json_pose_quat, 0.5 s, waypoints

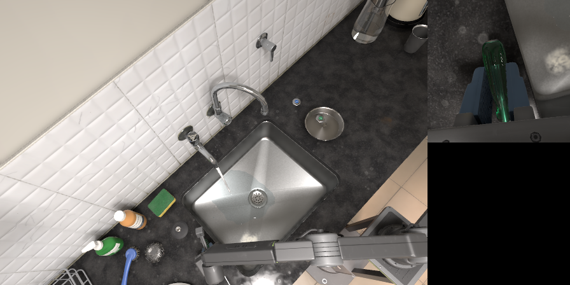R 411 462 880, 39 -7 -92, -17 -98 0, 18. Camera 290 356 1914, 37 -17 -91, -67 -73 -14
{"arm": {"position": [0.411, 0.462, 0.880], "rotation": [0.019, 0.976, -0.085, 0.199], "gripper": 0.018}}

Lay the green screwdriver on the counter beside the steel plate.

{"arm": {"position": [0.411, 0.462, 0.874], "gripper": 0.000}}
